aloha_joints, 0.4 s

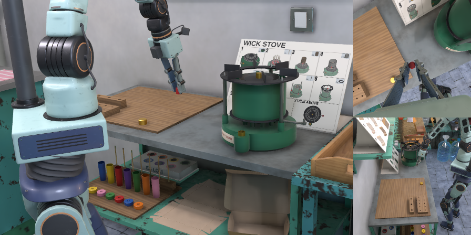R joints -52 17 -15 125 0 22 15, 399 271 1018, 27 12 -96, 39 -92 0, 20. Torso joints 427. Base. Camera -43 -1182 1408, 27 91 -31, 95 -30 -5
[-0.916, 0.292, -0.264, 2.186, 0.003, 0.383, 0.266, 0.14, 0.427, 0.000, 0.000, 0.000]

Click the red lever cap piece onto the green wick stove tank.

[-0.586, 0.178, -0.154, 2.088, 0.155, 0.588, -0.296, 0.00, 0.427, 0.000, 0.000, 0.000]
